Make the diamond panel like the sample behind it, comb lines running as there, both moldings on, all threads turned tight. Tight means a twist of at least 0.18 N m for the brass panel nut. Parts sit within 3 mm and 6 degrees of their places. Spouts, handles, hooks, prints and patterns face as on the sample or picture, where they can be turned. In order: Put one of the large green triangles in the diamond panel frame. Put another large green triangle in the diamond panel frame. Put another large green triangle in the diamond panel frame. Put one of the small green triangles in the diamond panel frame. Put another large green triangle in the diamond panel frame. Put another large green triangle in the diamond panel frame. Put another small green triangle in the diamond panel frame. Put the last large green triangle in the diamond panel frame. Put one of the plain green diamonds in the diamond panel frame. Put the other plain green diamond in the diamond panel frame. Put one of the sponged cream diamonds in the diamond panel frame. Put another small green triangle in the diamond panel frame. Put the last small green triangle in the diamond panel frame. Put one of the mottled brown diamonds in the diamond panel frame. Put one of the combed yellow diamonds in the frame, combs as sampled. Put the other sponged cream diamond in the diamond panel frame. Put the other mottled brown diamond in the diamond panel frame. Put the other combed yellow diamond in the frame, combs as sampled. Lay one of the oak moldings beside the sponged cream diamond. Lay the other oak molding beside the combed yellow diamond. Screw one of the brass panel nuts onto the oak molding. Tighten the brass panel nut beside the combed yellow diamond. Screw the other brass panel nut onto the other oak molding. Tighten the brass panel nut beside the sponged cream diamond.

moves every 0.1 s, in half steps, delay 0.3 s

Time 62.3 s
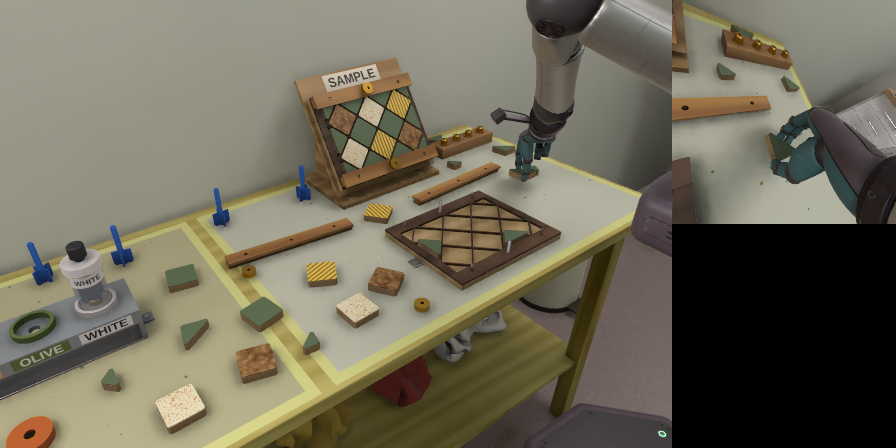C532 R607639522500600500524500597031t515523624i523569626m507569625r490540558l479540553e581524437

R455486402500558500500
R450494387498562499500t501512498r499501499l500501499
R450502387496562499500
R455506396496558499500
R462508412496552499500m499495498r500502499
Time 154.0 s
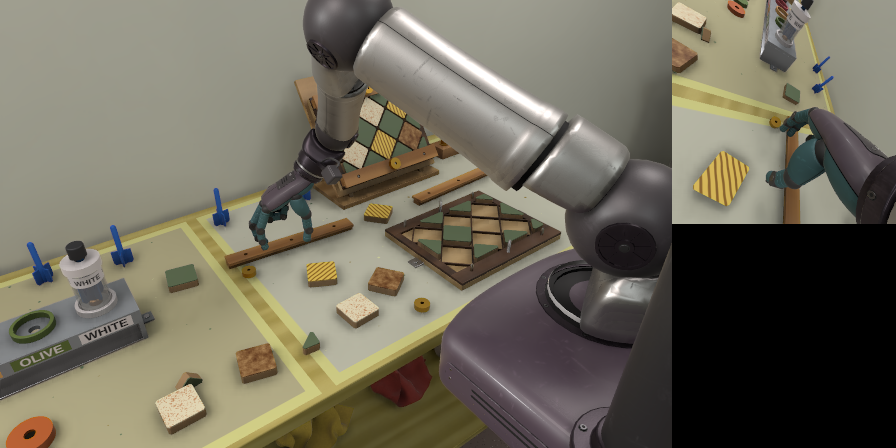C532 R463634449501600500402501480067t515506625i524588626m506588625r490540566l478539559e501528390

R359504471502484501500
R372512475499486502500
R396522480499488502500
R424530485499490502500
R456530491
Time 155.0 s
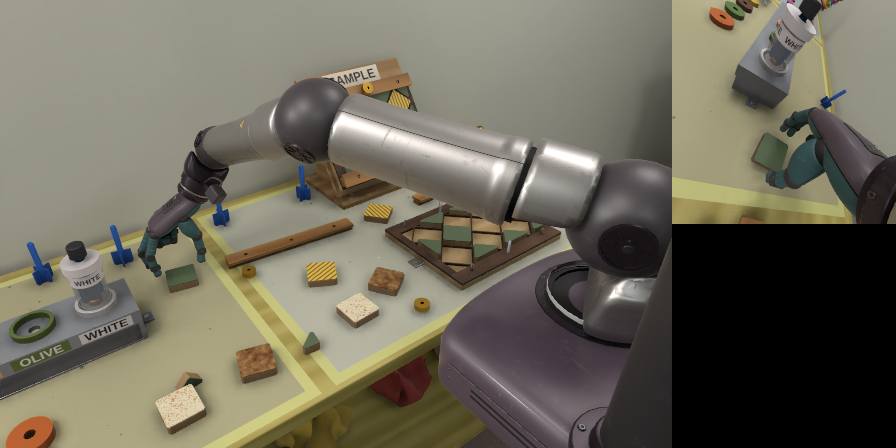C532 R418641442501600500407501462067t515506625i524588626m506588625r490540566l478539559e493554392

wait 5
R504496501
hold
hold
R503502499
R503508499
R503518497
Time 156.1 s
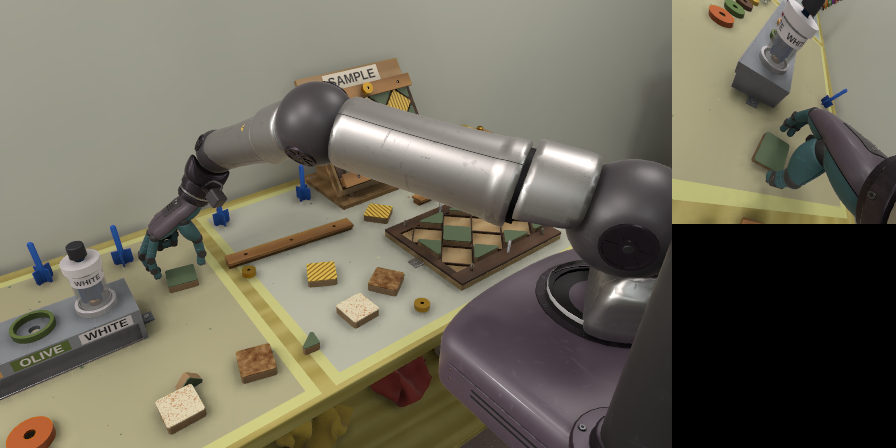C532 R418641442500600500407500462067t515506625i524588626m506588625r490540566l478539559e493554392

R503524497
R503522497
R501516498
hold
hold
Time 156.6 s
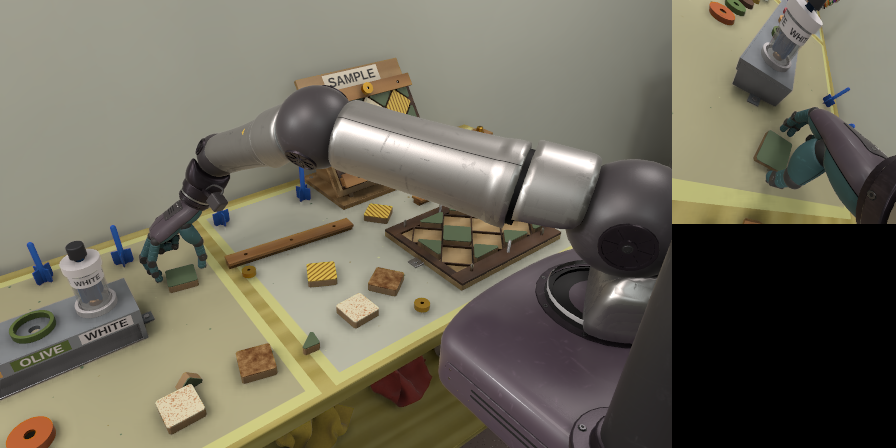C532 R419645441500600500407500462067t515506625i524588626m506588625r490540566l478539559e493556392

hold
hold
R503498499t500504500i500497500m500495500
R503500499
Ri500497500m500495500
Rt500503500i500497500m500495500
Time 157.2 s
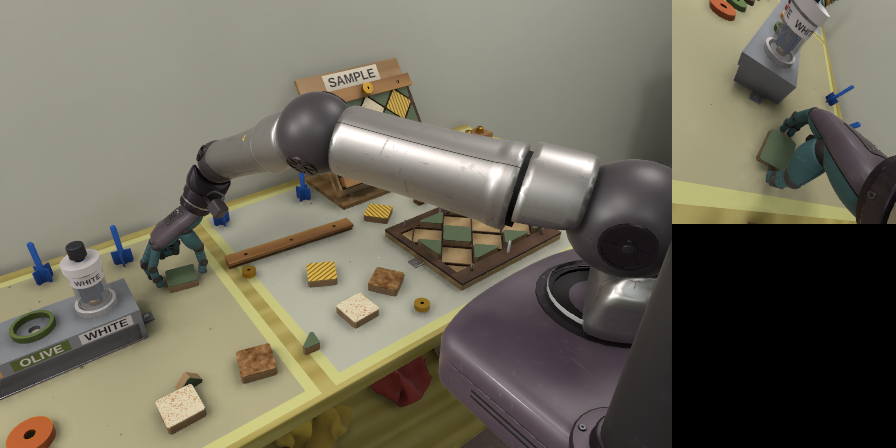C532 R418646441500600500407500462066t515507625i524587626m506587625r490540566l478539559e493557393

Rt500503500i500497500m500495500
Rt500503500i500496500m500495500
Rt500499500i500496500m500499500
Ri500496500
Ri500495500
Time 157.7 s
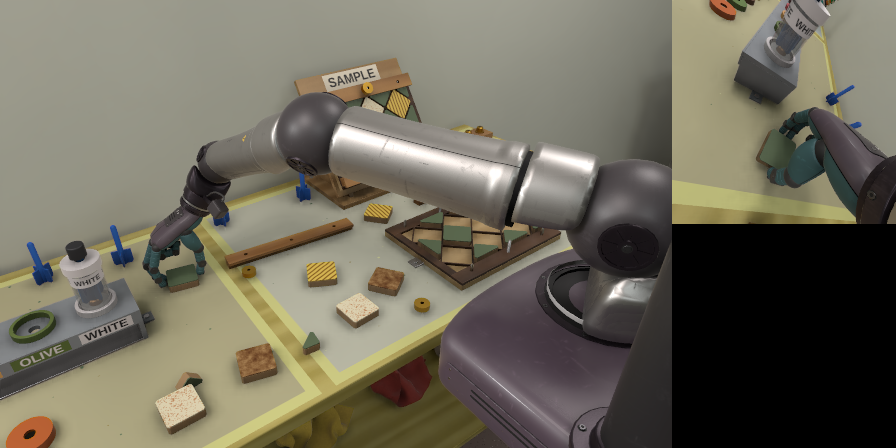C532 R418646441500600500407500462055t515511625i524582626m506579626r490540566l478539559e493557393

Ri500495500
R504492500t500501500i500499500m500499500
R504480500t500507499i500498499m500497499r500500499
R514462501500502500500t500512499i500496499m500495499r500500497l501500498
R535444505500506500500t501512499i499494499m500494499
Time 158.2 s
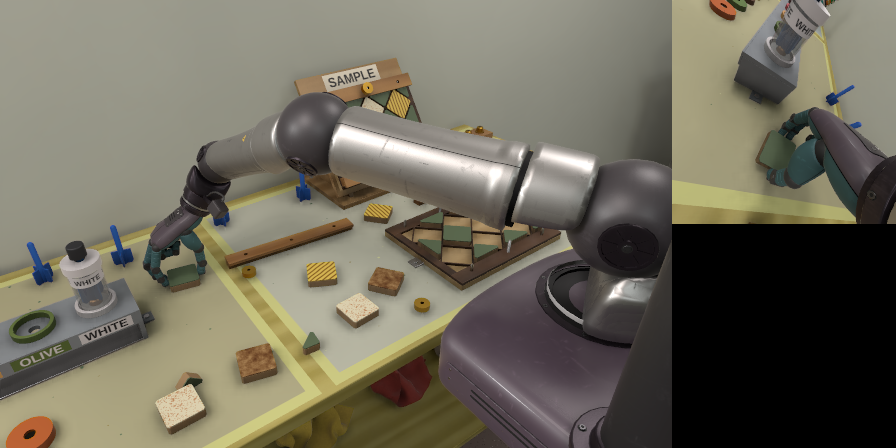C532 R418646441500600500407500462055t515509625i524577626m506579626r490540566l478539559e493557393

R568438514500510500500r500500497l501501497
R604444525500512500500t501512499i499492499m500493499r500500497
R634460532500514500500l501501497
R650476534500514500500r500500497
R656488535500516500500
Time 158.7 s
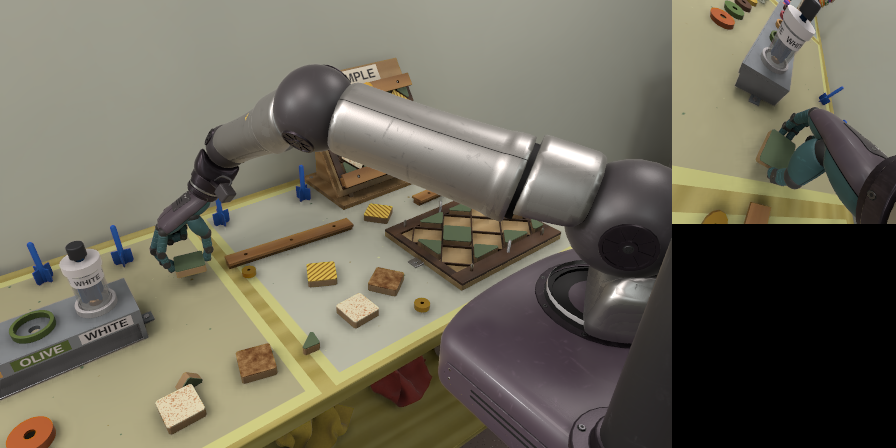C532 R427637443500600500406500467051t515511624i523577625m506577625r490540562l479540556e494544389

R658496535500516500500r500501497l500500498
R657498537500516500500
R657498537500516500500
R657498537498516499500r500501498l500501498
R657500537498516499500
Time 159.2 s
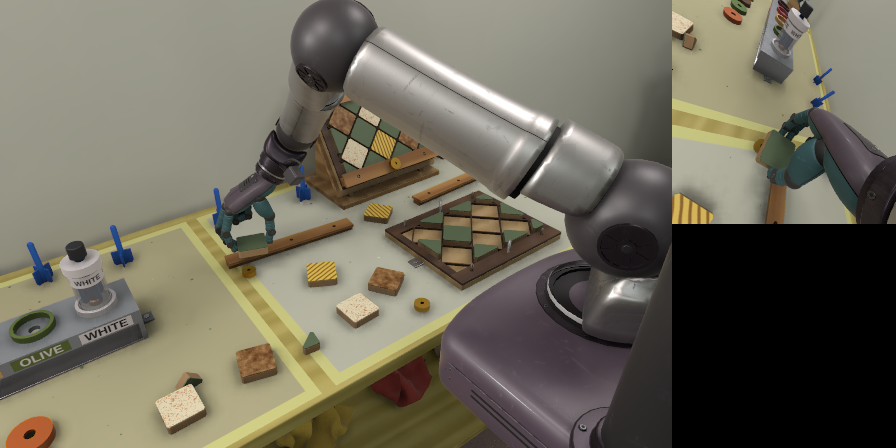C532 R459634451499600501403499478051t515511624i524577625m506577625r490541558l479540553e501529392

R657500537499516497500
R657500537501516498500r499501499l500501499
R656498536500518500500
R657498537500518500500
R656498535500516500500e551506557
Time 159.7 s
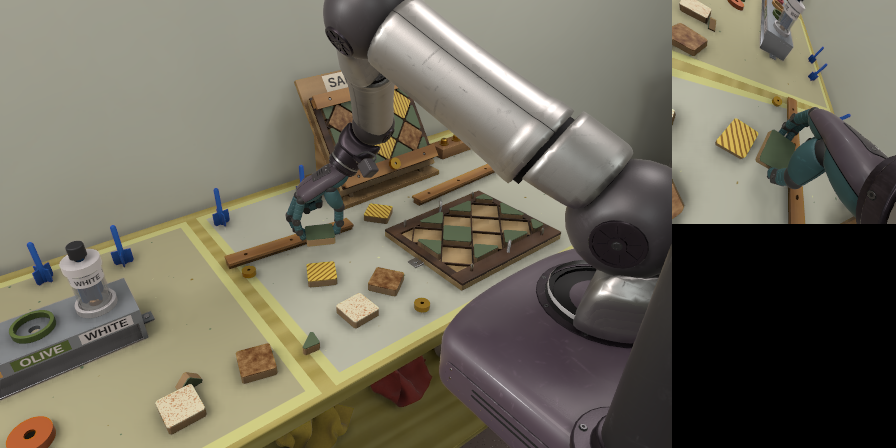C532 R495634459500600501400500491051t515511624i524577625m506577625r490542556l478542551e510523400

R656500536500516500500e551510557
R656500535500516500500
R656500536498516499500
R657498537498516499500
R657500537500516500500
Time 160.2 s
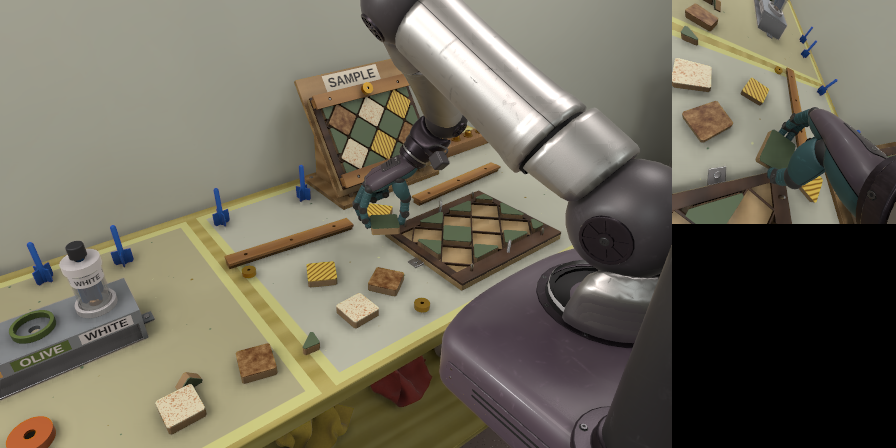C532 R528634466499600501400499503051t515511624i524577625m506577625r490543556l478542550e521524412

R654502536501516498500
R648504533501516498500
R633508529501514498500
R613512526500512500500
R583518518500510500500
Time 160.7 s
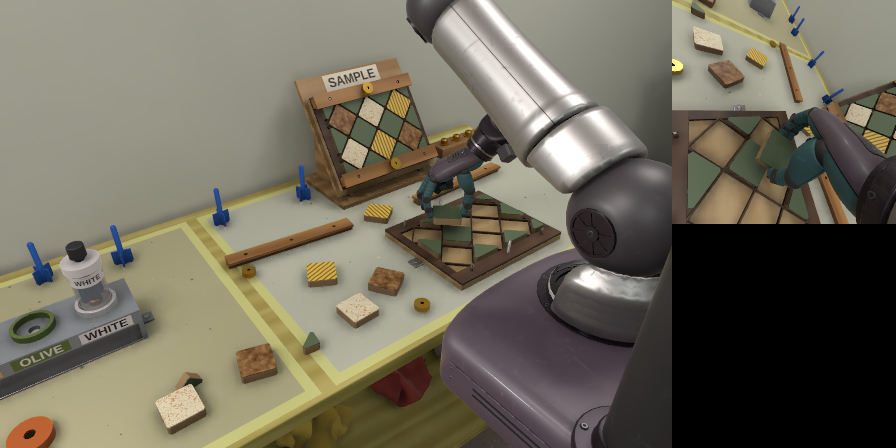C532 R557634473500600500401500513051t515511624i524577625m506577625r490543556l478542550e537528424

R554524511
R528524505
R511524500
R503516499
hold
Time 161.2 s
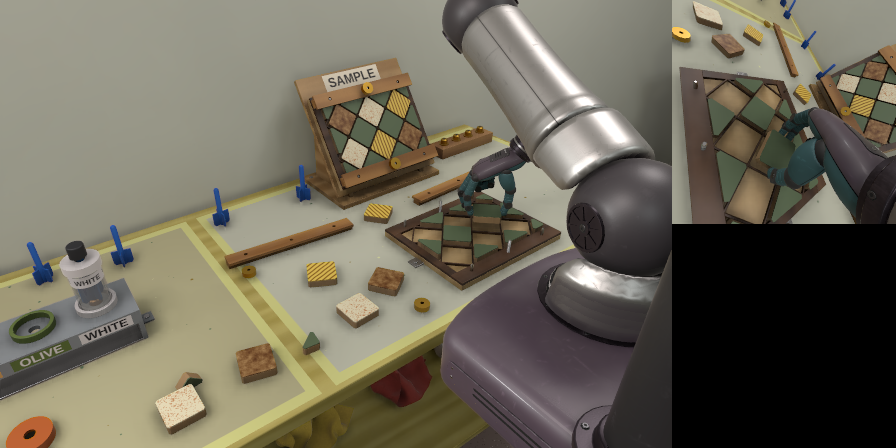C532 R574638477500600500402500520051t515511624i524577625m506577625r490543556l478542550e548534431

R501502498
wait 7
R499500497
R497500497
hold
R499498497
hold
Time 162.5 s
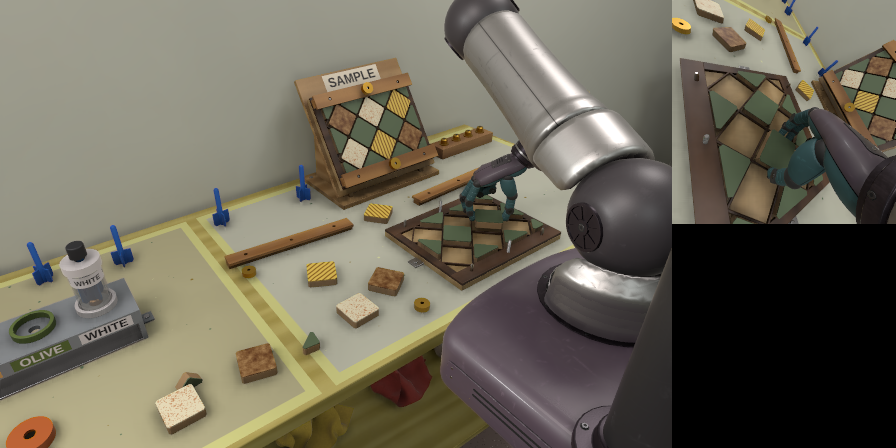C532 R574641477500600500402500520051t515511624i524577625m506577625r490543556l478542550e549535432

hold
R498500499504500495500
R496500499508502490500
R494502498510502485500
R495504496511500483500
R497506497
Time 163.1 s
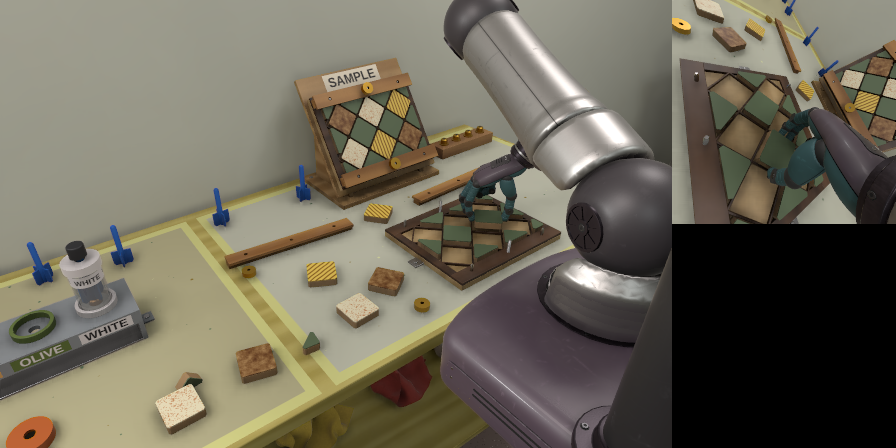C532 R574641477501600501402501520051t515511624i524577625m506577625r490543556l478542550e547535431

R497508497505500493500
R497506497
R495502496
R496500494499500504500
R499500497495500507500
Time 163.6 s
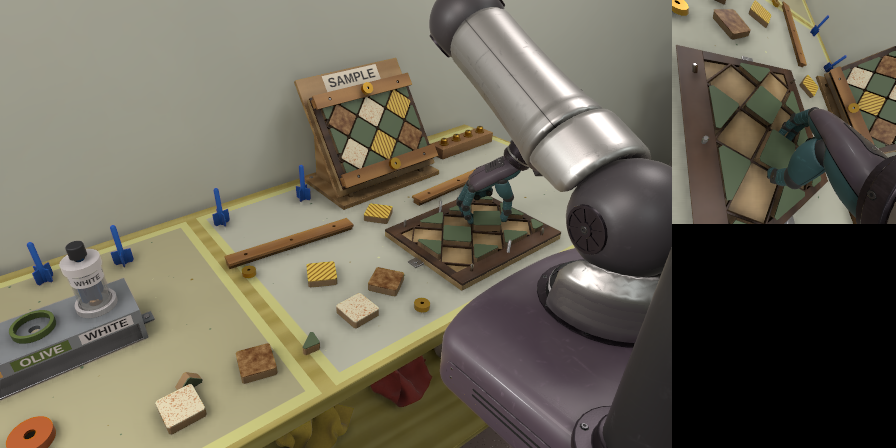C532 R574642477510599507402508521051t515511624i524577625m506577625r490543556l478542550e543534429

R503502499491500512500
R506504500489500517500
R506502500
R504500500494500509500
hold
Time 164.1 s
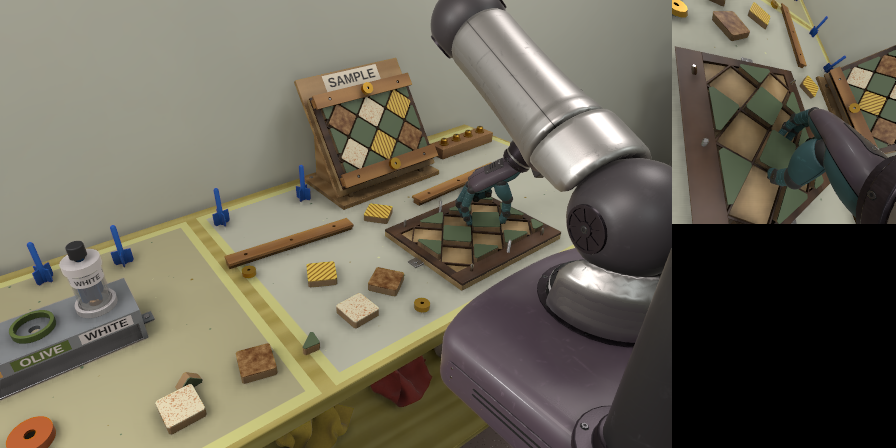C532 R573643477506600504402505520051t515510624i523576625m506576625r490543556l478542550e546535431

hold
hold
Rt501510500i500496500m500495499
Rt500503500i500499500m500498500
Rt500499500i500501500m500501500
R501496498t500497500i500503500m500503500
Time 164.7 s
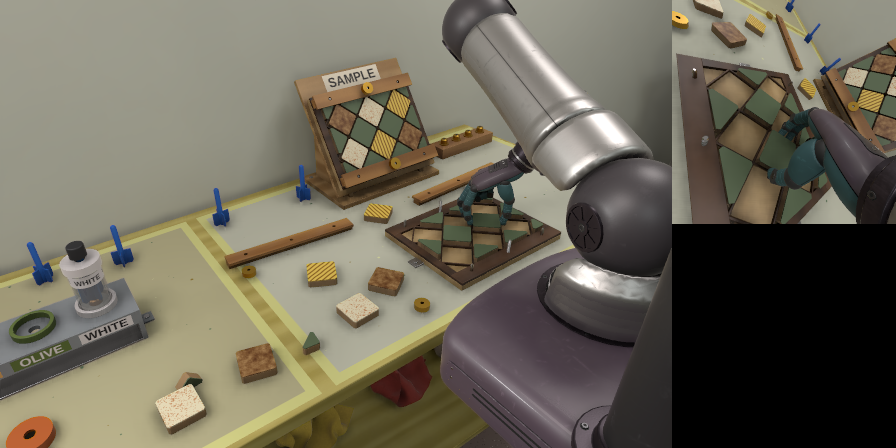C532 R573643477501600501402501520051t515510624i524576626m506577625r490543556l478542550e548536432

R501488498t500495500i500505500m500505500
R497476497500498500500t500493500i500510500m500510500r500500503l500498504e490492494
R483462484500494500500t500498500i500508500r500499504l500499503
R462454465500492500500t500501500m500505500r500498507l501498505
R433458441500488500500t500503500r500499504l501499503
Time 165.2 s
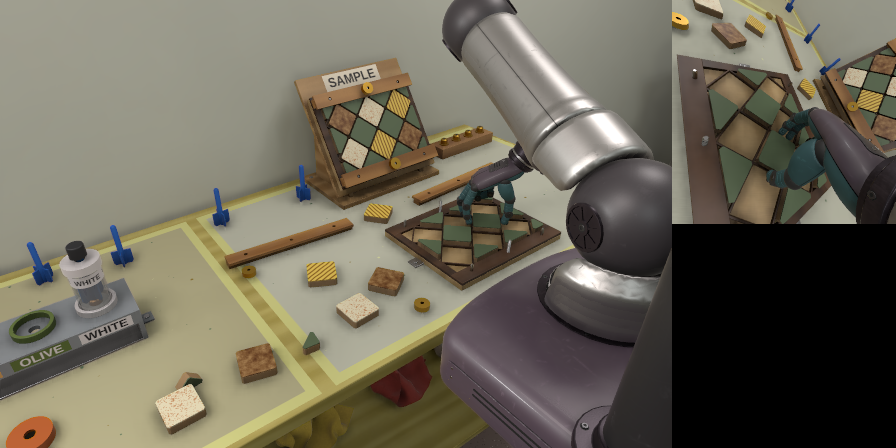C532 R573642477501600501402501520063t515505624i524583626m506583626r490542556l478541551e548536431

R409466421500484500500r500501504
R393480408500482500500r500500502l500500502
R386490403500480500500r500500502
R385496400500480500500l500500502
R385498400499480502500r500500501l501500502
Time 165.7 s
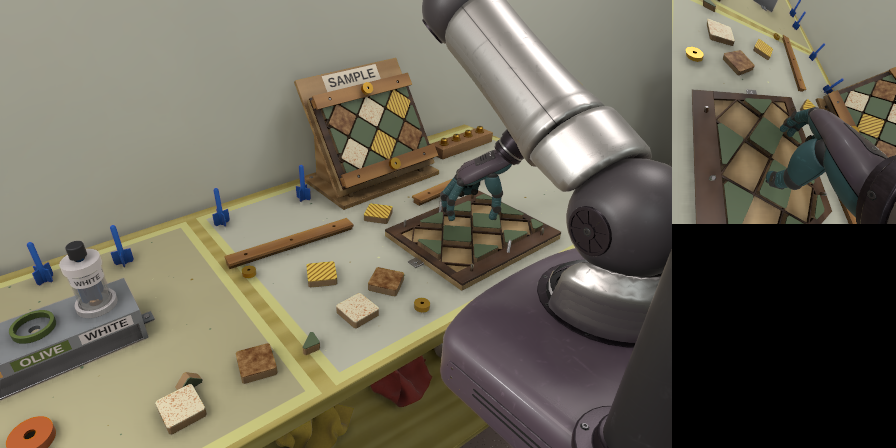C532 R559634466501600501401501511067t515506624i524587626m506588626r490541564l478539557e536525422

R386498398499480502500r500499501e436464423
R386498398499480502500
R385498400500480500500r500499501
R385498400500480500500
R387500401498480499500
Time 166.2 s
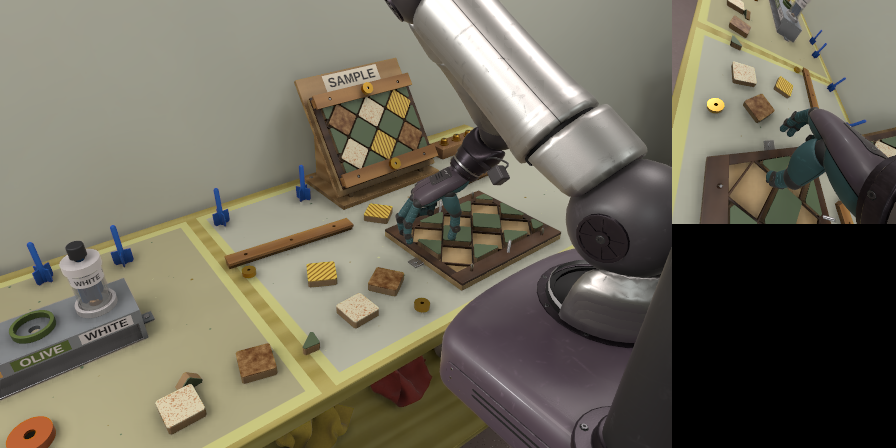C532 R534634445500600501400500497067t515506624i524588626m506588626r490540566l479539559e522517407

R385500400497480501500
R387500401499480502500e465478415
R387498401499480502500
R387498401500480500500
R387498401500480500500
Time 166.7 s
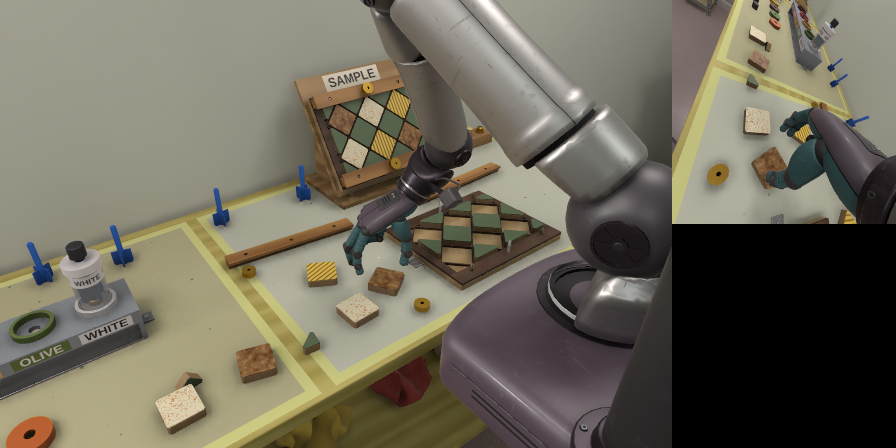C532 R509634425500600501402500482067t515506624i524588626m506588626r490540566l479539559e514510389

R385498400500480500500
R385498400499480502500e480494425
R387498401499480502500
R387498401499480502500
R387498401499480502500
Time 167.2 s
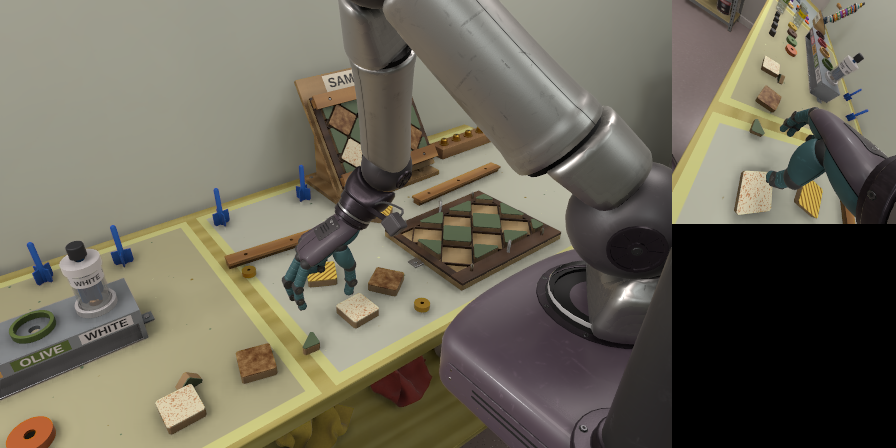C532 R485634404501600501405501468067t515506624i524588626m506588626r490540566l479539559e509506372

R387498401499480502500
R387500401500480500500e480516442
R389502402500480500500e475522443
R393506408500482500500e473530448
R402512416499484502500e471534458
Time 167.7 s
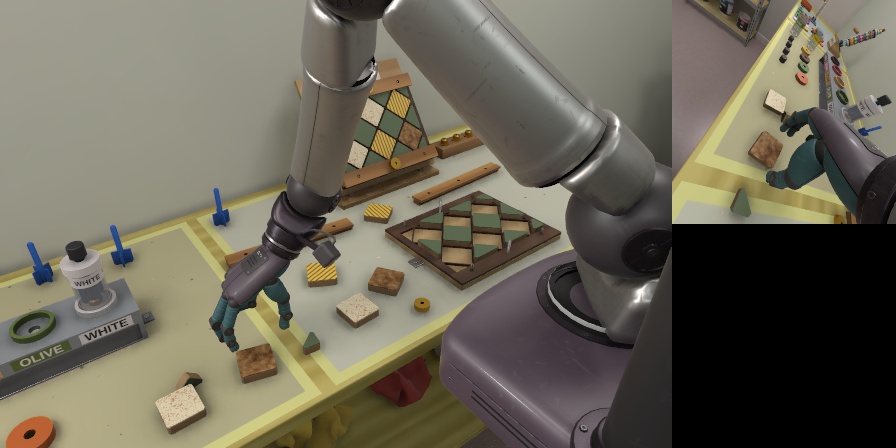C532 R460634384500600500411500454067t515506624i524588626m506588626r490540566l479539559e505508359

R424522433499486502500
R444530447499490502500
R469532470501494503500
R486528486
R497516497
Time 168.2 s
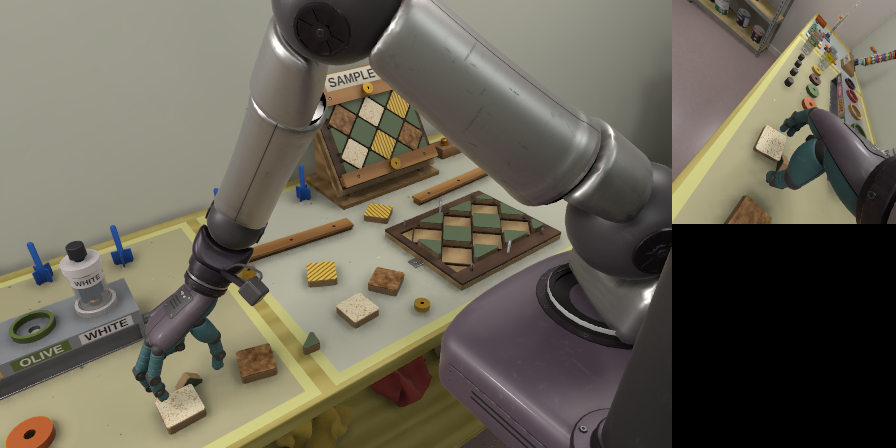C532 R439638367500600500417501444067t515506624i524588626m506588626r490540566l479539559e499515351

hold
hold
hold
hold
hold
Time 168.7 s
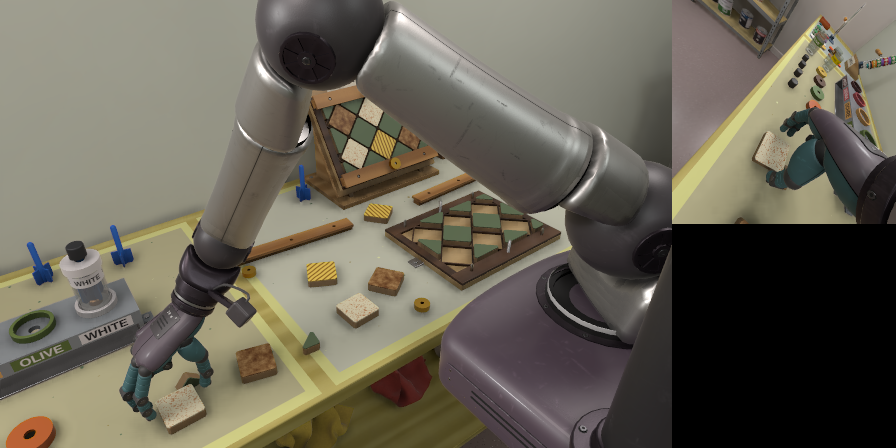C532 R438641366500600501418500443067t515506624i524588626m506588626r490540566l479539559e497518351

hold
hold
hold
R504498500
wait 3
R503504499
R503510499
R503518499498500499500
R503522499
R503522499
R503516497
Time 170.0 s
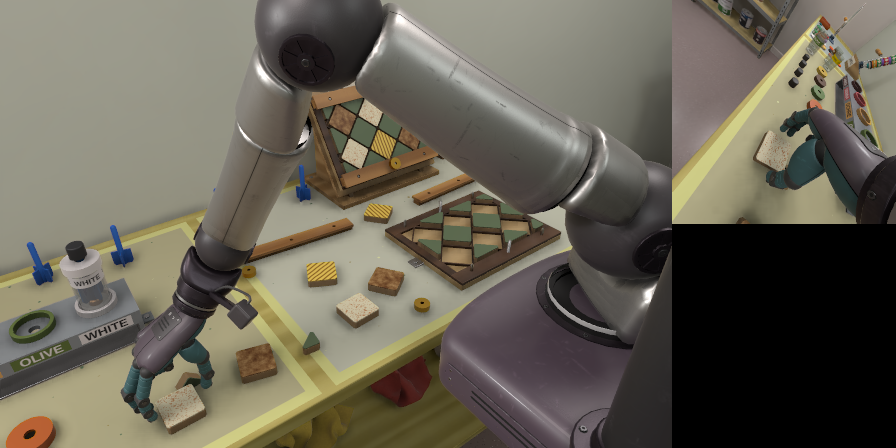C532 R438643366500600501418500443067t515506624i524588626m506588626r490540566l479539559e496519351

hold
hold
hold
hold
R502500501t500505500i500496500m500495500
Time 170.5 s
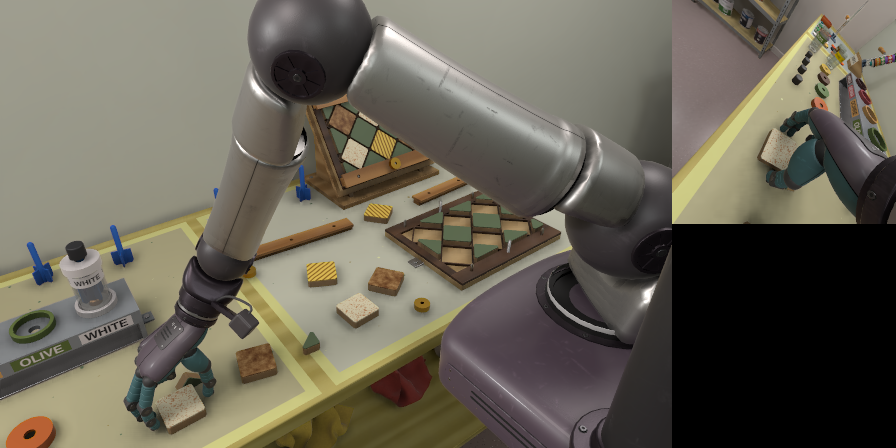C532 R438646365500600500418500443067t515506624i524588626m506588626r490540566l479539559e495521352

hold
R502500501i500496500m500495500
Rt500504500i500496500m500495500
Rt500504500i500496500m500495500
Rt500504500i500495500m500494500
Rt500499500i500495500m500499500
Rt500501500i500500499m500499499
